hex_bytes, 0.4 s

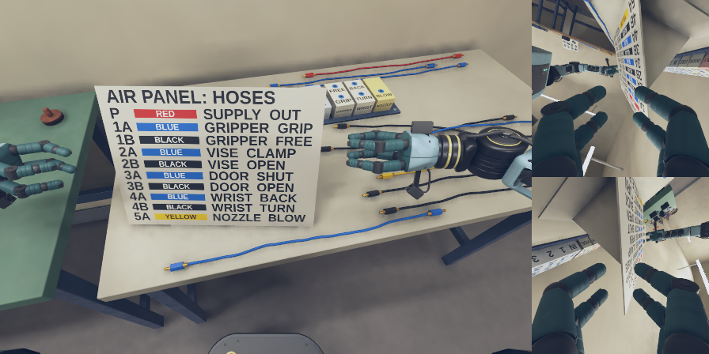R 172 379 335, -95 21 22, -30 -52 -80, 32, tips 19 -24 131, 19 24 131, -19 24 131, -19 -24 131. L -379 380 292, 98 15 8, -13 34 93, 32, tips 19 24 131, 19 -24 131, -19 -24 131, -19 24 131. Base. Head 0 54. Camera 555, 0 81 58, 100 0 0

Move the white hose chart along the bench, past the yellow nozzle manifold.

7B07BB92975477079AB688008008008008008008008008008008008006FB9E794C78D75C6CCB57800800800800800800800800800800800800800800800800800
